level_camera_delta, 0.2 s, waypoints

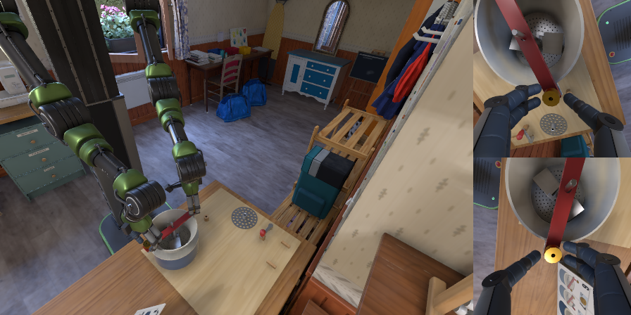R -242 675 391, 10 99 -4, 93 -11 -34, 34, tips 0 -26 146, 12 25 146, -12 25 147. L -120 677 542, 4 99 -11, -34 12 93, 34, tips 0 26 145, 12 -25 146, -12 -25 146. Base. Camera 1654, 4 62 78, 100 -7 0

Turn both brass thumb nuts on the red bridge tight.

R500498499500432507499t500500499i500500500m500500500 L500499499502434502499t500500500i500500500m500500500 B500500500
